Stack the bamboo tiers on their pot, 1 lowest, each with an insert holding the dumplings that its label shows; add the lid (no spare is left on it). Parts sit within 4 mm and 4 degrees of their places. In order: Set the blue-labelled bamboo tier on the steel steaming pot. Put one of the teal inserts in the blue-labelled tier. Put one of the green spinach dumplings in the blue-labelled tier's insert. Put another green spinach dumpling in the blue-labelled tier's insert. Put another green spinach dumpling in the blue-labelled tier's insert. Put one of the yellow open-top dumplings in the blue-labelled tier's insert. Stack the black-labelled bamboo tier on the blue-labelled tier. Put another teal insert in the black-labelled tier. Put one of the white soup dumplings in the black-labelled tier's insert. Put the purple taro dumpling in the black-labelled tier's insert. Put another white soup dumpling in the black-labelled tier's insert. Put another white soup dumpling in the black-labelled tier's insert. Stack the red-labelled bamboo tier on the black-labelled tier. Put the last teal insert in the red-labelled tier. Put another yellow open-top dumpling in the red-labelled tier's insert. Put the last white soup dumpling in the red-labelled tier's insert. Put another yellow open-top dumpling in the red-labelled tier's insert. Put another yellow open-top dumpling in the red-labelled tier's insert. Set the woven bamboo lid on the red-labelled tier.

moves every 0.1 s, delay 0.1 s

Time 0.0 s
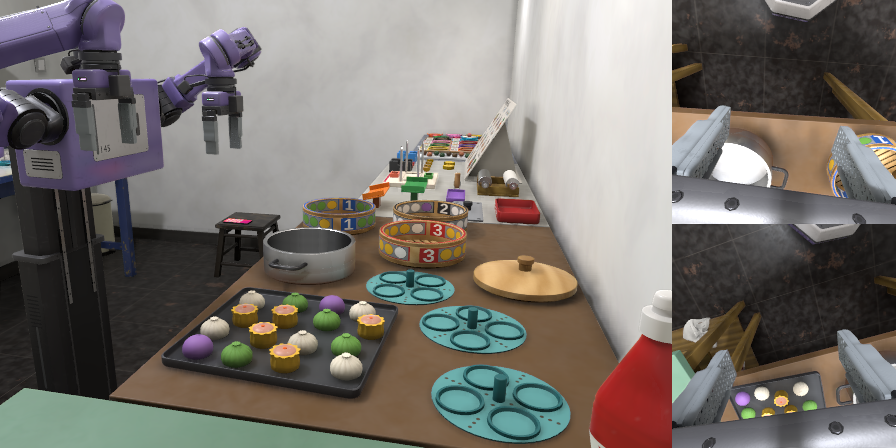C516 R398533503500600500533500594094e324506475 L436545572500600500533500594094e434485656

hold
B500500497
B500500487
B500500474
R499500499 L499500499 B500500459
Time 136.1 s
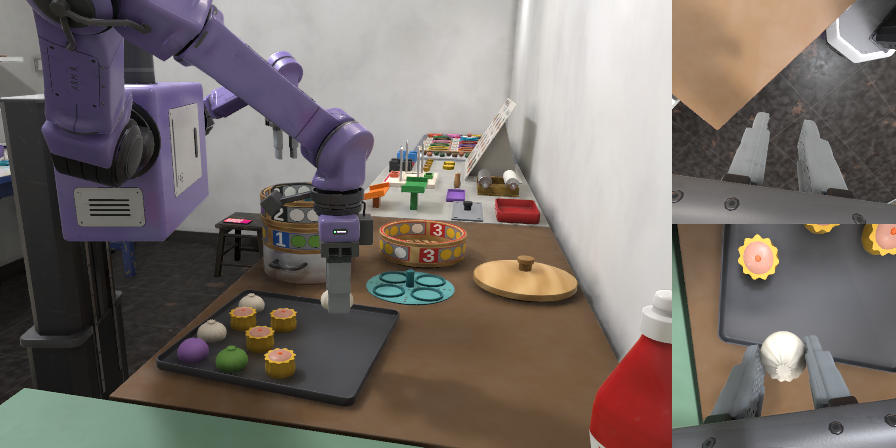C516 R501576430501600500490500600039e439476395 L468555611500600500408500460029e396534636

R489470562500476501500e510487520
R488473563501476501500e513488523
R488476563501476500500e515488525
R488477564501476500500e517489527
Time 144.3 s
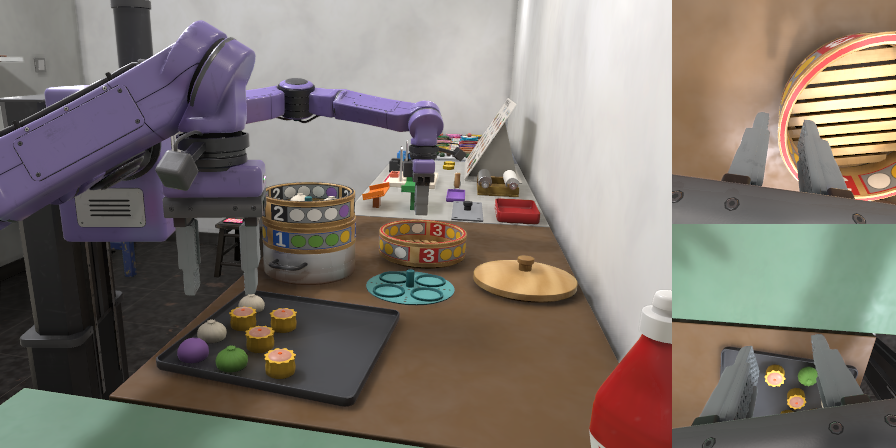C516 R471555386500600500400500496050e397539376 L552583577500600500492500400029e475517610

L499534500
L500533500
R500500500 L500525500
L500516500
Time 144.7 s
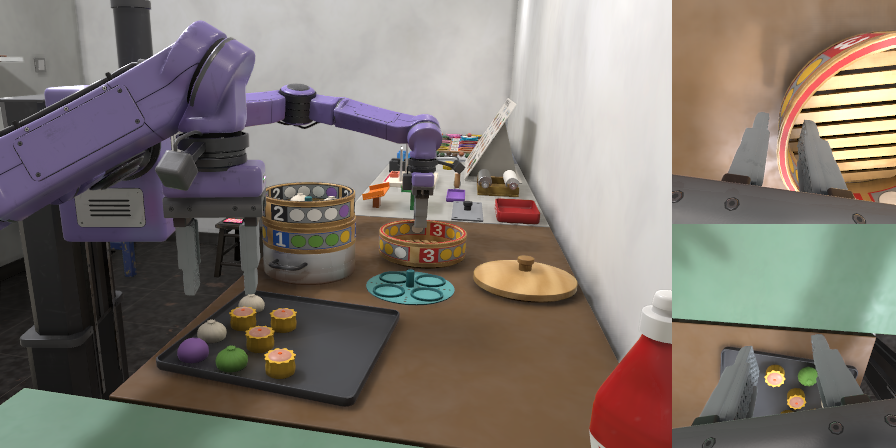C516 R471555386500600500400500496050e397539376 L552592577500600500492500400029e476521609

L499508500
hold
hold
L500500500500500500471
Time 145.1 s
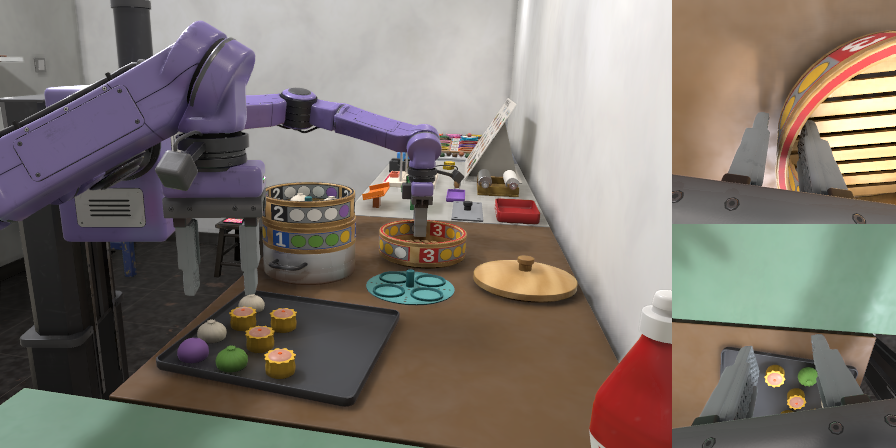C516 R471555386500600500400500496050e397539376 L552597577500600500492500400029e476523609

hold
hold
hold
hold
hold
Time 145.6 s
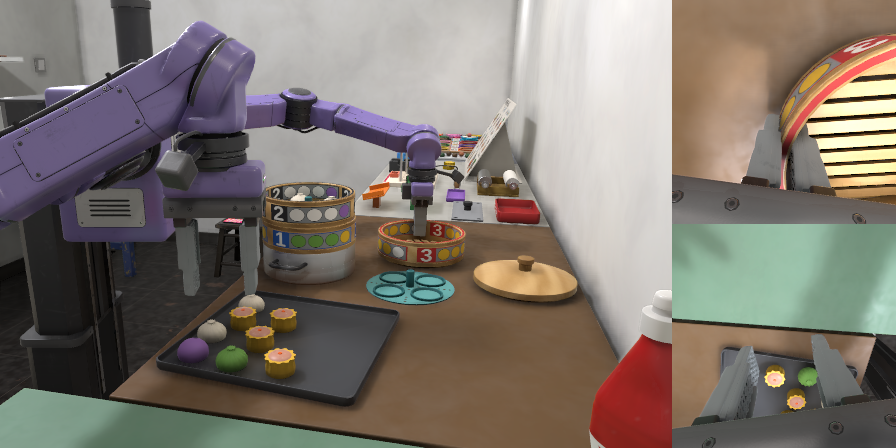C516 R471555386500600500400500496050e397539376 L552597577500600500492500400011e476523609

L500498500
L500493500
L500483500
L500466500
L499451500
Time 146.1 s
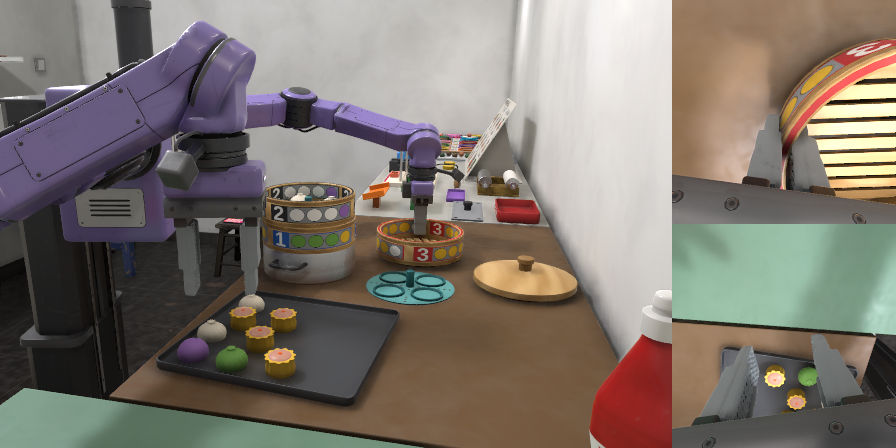C516 R471555386500600500400500496050e397539376 L552595577500600500492500400011e476522609

L498438499500501500500
L496432497
L493429494500502500500e492473502
L488430491499503500500e491472502
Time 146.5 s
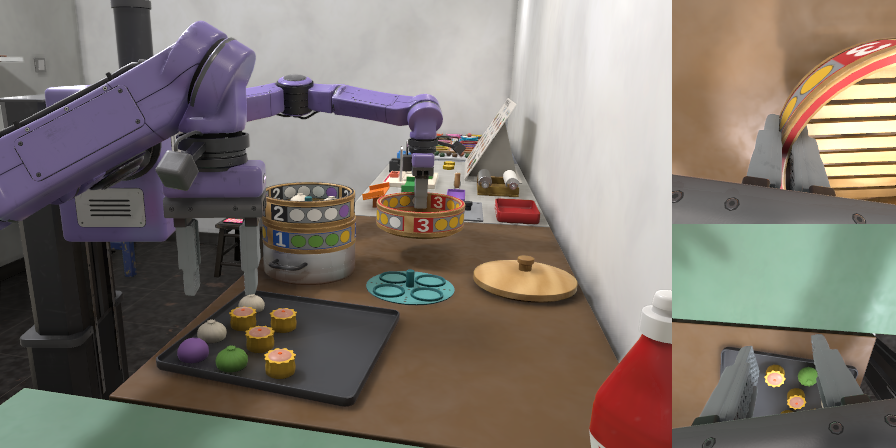C516 R471555386500600500400500496050e397539376 L552576577500600501491501400011e475514610

L482433486499505500500
L475437482499507500500
L467444475500510501500
L459452470500512501500
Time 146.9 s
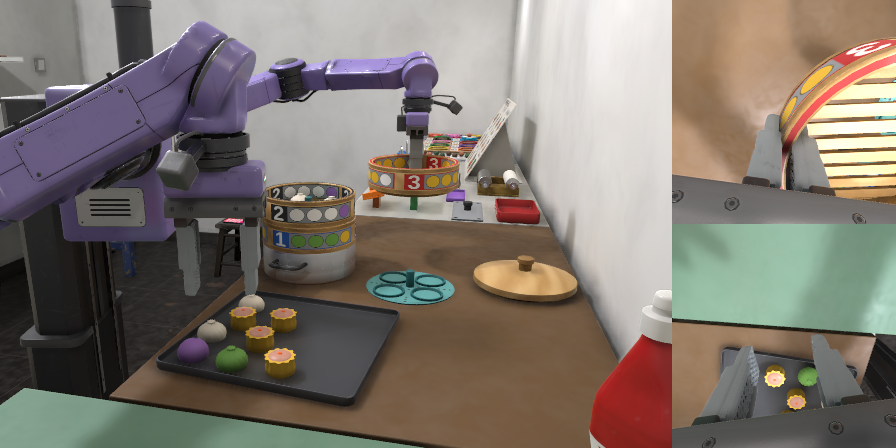C516 R471555386500600500400500496050e397539376 L546553573501600500486500401011e471504611

L453464464500514501500
L448476461499515501500
L444489459499516501500
L443498458499516501500
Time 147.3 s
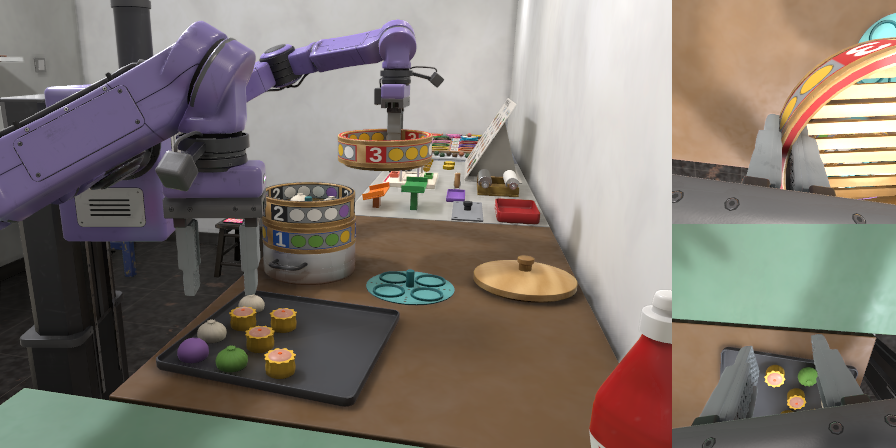C516 R471555386500600500400500496050e397539376 L532539562501600501471501404011e466497613

L443507458499517501500
L444512458499517501500
L446517460499516501500
L451518463499514501500
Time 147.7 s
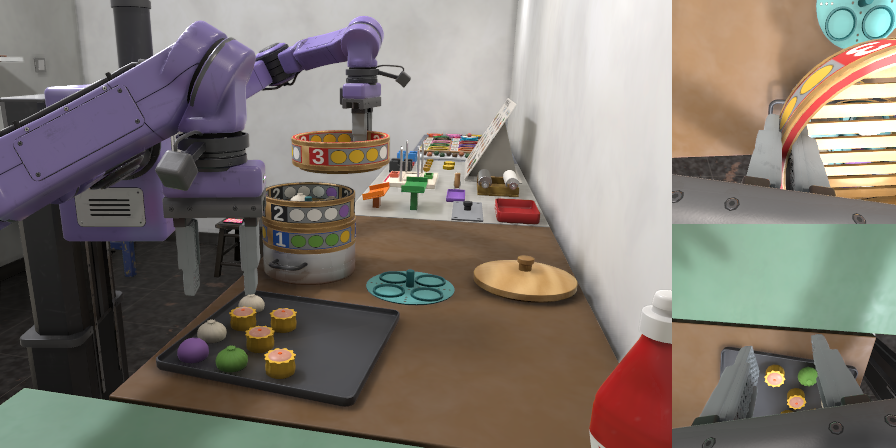C516 R471555386500600500400500496050e397539376 L512540548501600501453501412011e463496615

L462516471499511501500e508508497
L473511480499508501500
L486507489
L494503496
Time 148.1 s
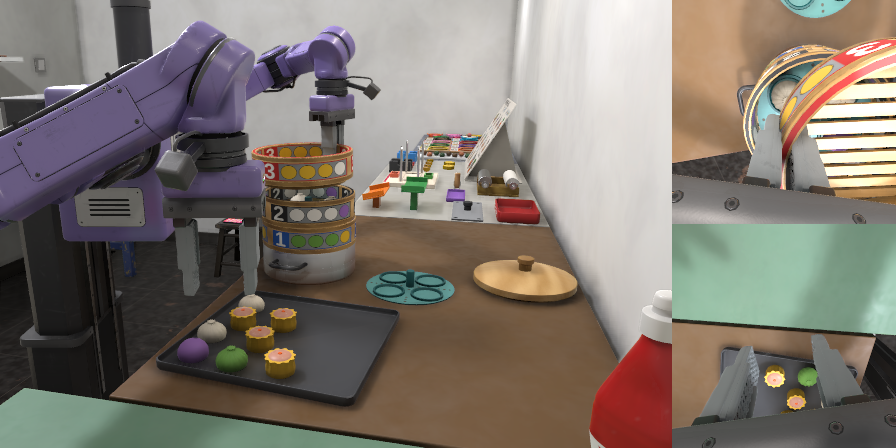C516 R471555386500600500400500496050e397539376 L498546538501600501441501419011e465498615

L498501499
hold
hold
L502501508
L505503517499498501500
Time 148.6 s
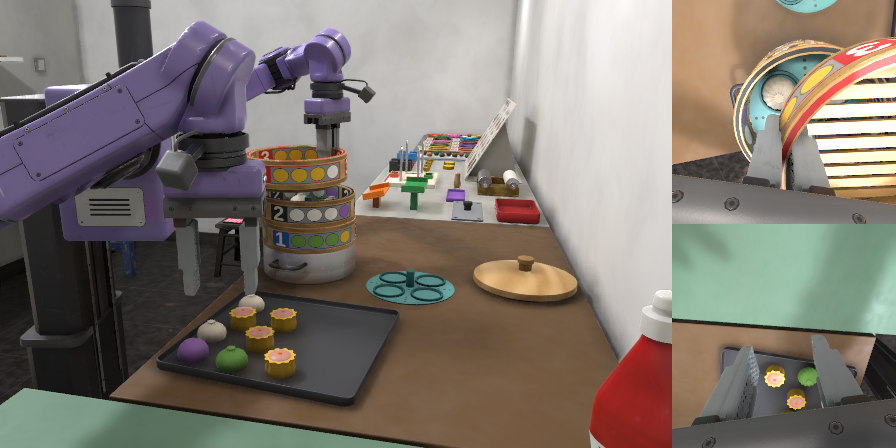C516 R471555386500600500400500496050e397539376 L497547537501600500440501420011e465499614

L508505529499497501500
L509507534500496501500
L507508531500497501500
L505509522
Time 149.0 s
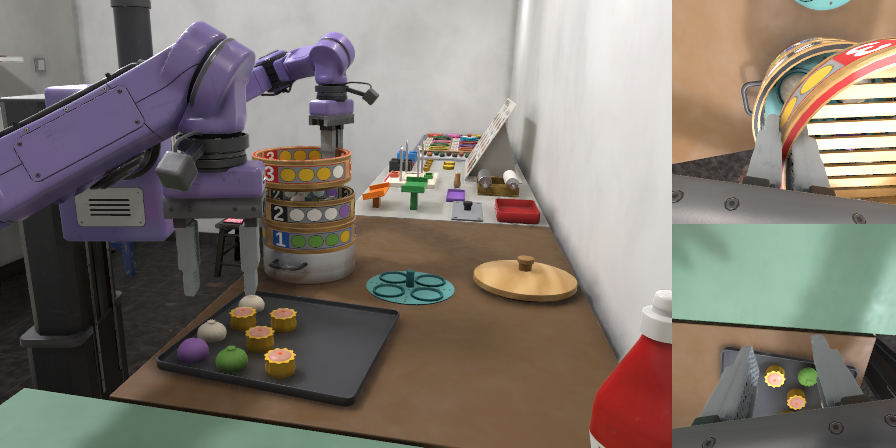C516 R471555386500600500400500496050e397539376 L499548544500600500442500419011e461501619

L503511511
L501514504500499500500
L500514501
L499512500
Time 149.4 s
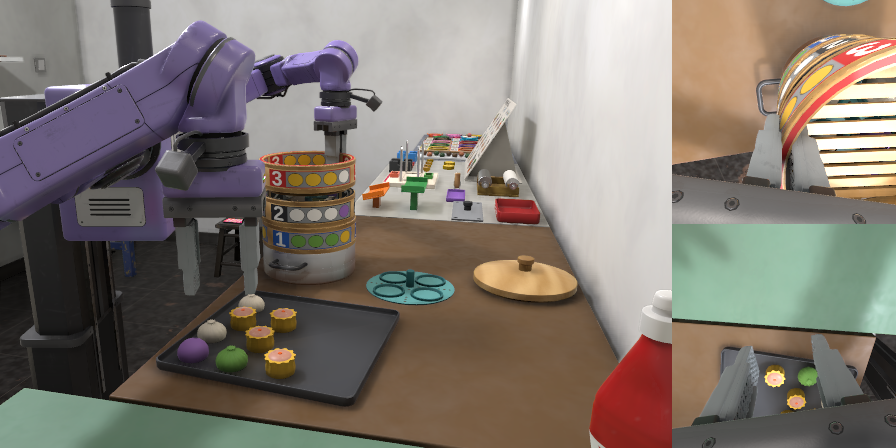C516 R471555386500600500400500496050e397539376 L500552550500600500443500418011e459503623

L500508500
L500505500
L500503500
L500502500500500500517
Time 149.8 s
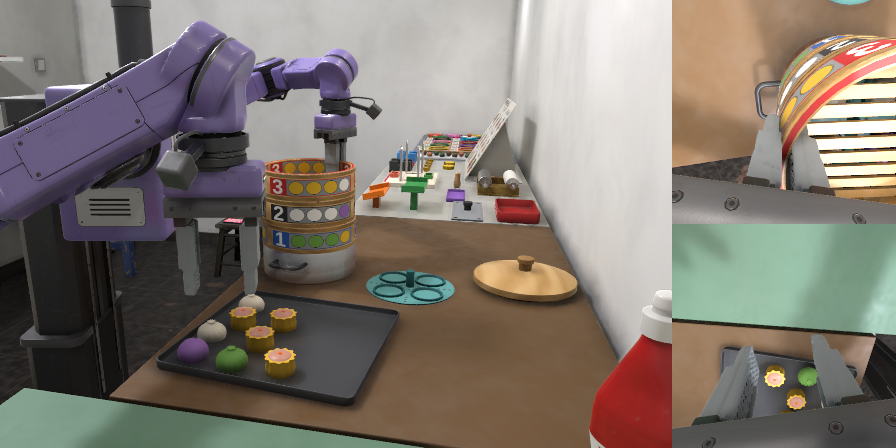C516 R471555386500600500400500496050e397539376 L500556550499600500444499417011e459505623

hold
hold
hold
R500500501500500501497 L500499500
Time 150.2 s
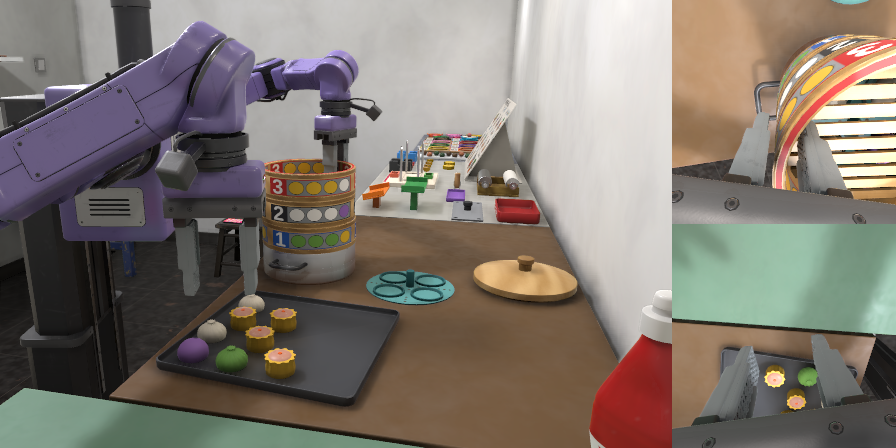C516 R471555386500600500400500496050e397539376 L500556550499600500444499417028e459505623

R503501506500500501496e502495498 L500494500
R507503513e506495497 L500487500
R514507525500500500497e513495495 L500474501
R520511537e523495494 L498463504
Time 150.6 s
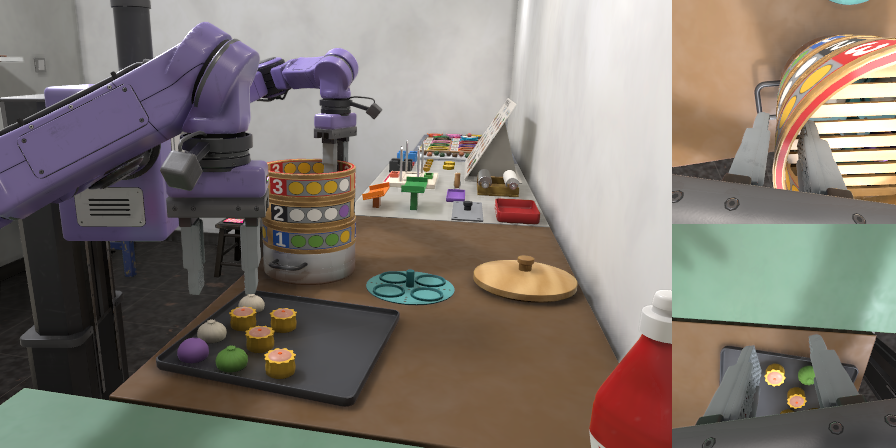C516 R472556388500600500400500497046e398538375 L500555550499600500444499417028e459504623

R526514547500500500497 L495459511
R529514554 L491463521
R531515557500500499497 L486476535
R531515558 L481488547
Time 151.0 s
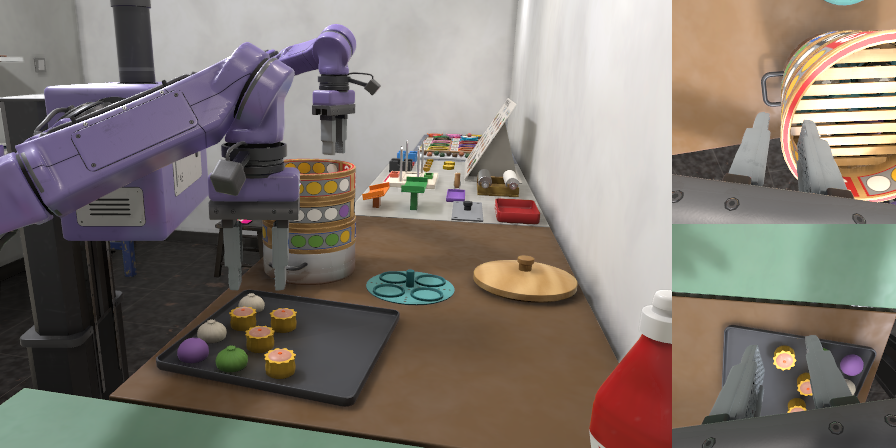C516 R480560402499600500400499497040e408535373 L499542553500600499444499417028e455500624

R531516558500500499497 L477502555
R531516558 L476511557
R531516558501501499497 L476518556
R532516558 L477522555
